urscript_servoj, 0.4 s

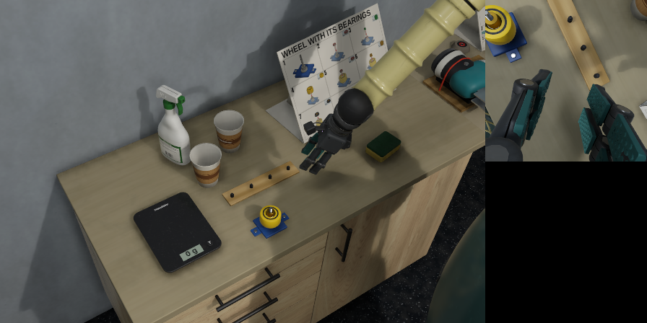R joints 150 29 22 132 92 27 55, 623 -159 141, 36 14 -92, 44 -90 4, 44. Torso joints 634. Base. Camera 188 761 1252, 39 -54 -75, -81 -58 0
servoj([2.6142, 0.5020, 0.3902, 2.3056, 1.6086, 0.4760, 0.9680])
rq_move(154)
set_torso([0.634])
set_base([0.000, 0.000, 0.0000])

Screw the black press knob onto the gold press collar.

servoj([2.5826, 0.6841, 0.3395, 2.2139, 1.8721, 0.6775, 0.4227])
rq_move(131)
set_base([0.000, 0.000, -0.0002])
